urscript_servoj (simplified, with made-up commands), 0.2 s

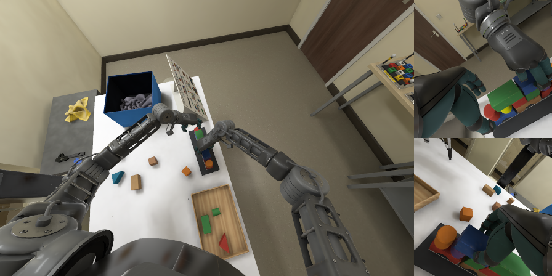R joints 57 7 -91 63 -79 61 99, 422 94 140, -1 -1 -100, -58 81 0, 37, tips 15 21 124, 24 73 125, 6 73 125, -10 43 56. L joints 16 39 -30 99 59 -60 -30, 507 196 195, 0 -1 -100, -59 81 -1, 62, tips 15 -8 124, 24 -85 126, 7 -85 125, -10 -40 66. Torso joints 505. Base. Head 17 69. Camera 213 17 903, 35 11 -93, 30 -95 0
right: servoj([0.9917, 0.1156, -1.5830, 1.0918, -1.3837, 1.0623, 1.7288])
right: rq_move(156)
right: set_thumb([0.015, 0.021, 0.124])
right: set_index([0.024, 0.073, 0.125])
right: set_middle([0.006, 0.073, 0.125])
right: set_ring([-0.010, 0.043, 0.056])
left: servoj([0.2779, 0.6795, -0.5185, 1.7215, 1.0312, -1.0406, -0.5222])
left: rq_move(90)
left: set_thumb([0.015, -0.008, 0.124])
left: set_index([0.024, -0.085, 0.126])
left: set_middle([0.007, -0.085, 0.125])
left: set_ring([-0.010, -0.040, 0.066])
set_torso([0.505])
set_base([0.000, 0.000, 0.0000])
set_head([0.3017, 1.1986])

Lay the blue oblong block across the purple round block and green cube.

right: rq_move(196)
right: set_thumb([0.016, 0.035, 0.122])
right: set_index([0.023, 0.066, 0.124])
right: set_middle([0.006, 0.067, 0.124])
right: set_ring([-0.010, 0.042, 0.056])
left: servoj([0.2718, 0.6889, -0.5120, 1.7196, 1.0430, -1.0369, -0.5336])
left: rq_move(89)
left: set_thumb([0.015, -0.007, 0.124])
left: set_index([0.024, -0.086, 0.125])
left: set_ring([-0.010, -0.040, 0.065])
